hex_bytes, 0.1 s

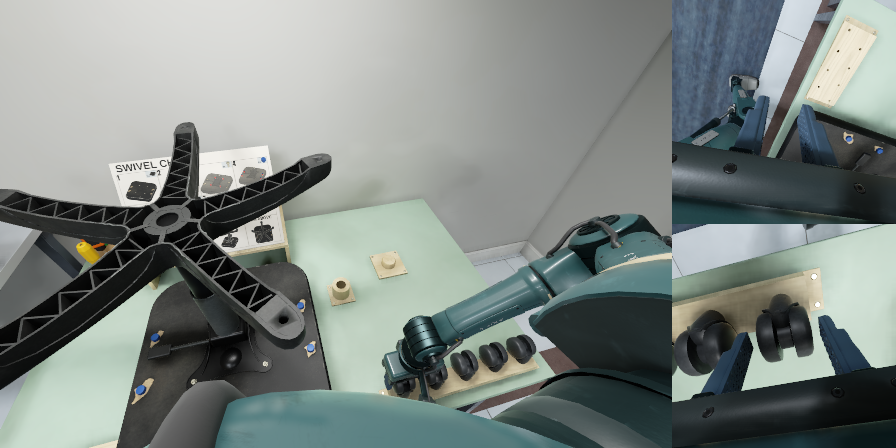R 155 692 216, 0 100 0, -97 0 -24, 66. L -501 430 -107, 0 100 0, -38 0 92, 30. Base. Head -22 44. Camera 766, 0 69 72, 100 0 0

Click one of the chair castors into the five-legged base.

80680186F800800800660800800800800800800BAA800800800800800
